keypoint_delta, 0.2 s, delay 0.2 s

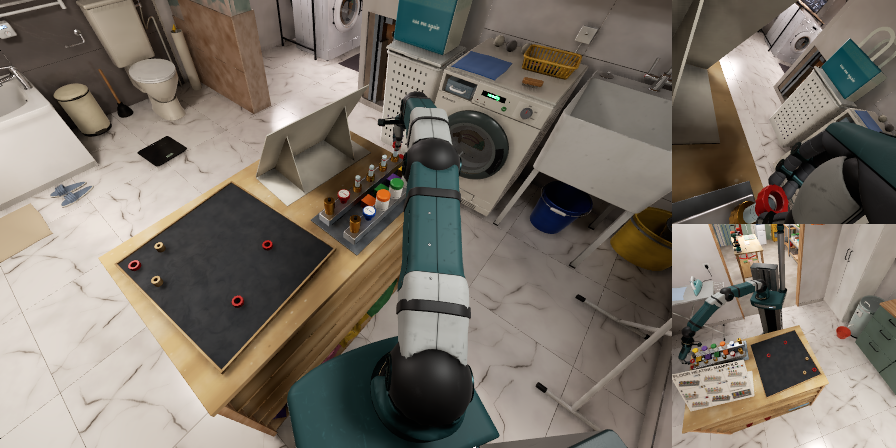R 214 655 874, 0 100 0, 13 0 99, 23, tips 15 26 124, 24 64 125, 6 63 125. Base. Head -18 52. Camera 778, 0 79 62, 100 0 0

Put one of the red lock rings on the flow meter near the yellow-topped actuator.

R501511500501500515497500485t500515496i499495499m500492497 B500500500
